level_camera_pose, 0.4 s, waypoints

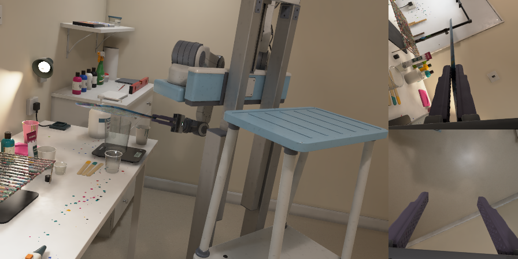R 368 263 2022, 0 100 0, -75 0 66, 80. L -104 426 1551, -83 -22 -51, 4 -94 34, 7. Camera 1408, 4 28 96, 99 -15 0
R592566755500600500425500566080 L474606638417478449504406534007

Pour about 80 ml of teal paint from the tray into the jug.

L474605638417477449504407536000
